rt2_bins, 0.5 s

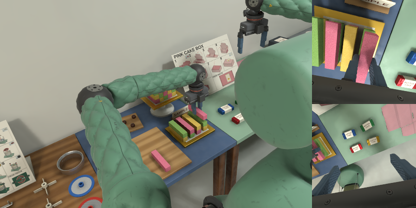R 791 -463 1142, 0 0 -100, 0 -100 0, 110. L 802 -183 880, 0 0 -100, 19 -98 0, 23. Camera -81 269 1642, 79 -22 -58, -35 -93 -12

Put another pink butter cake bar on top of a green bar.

0 128 128 128 128 128 128 0 129 128 113 128 129 130 185
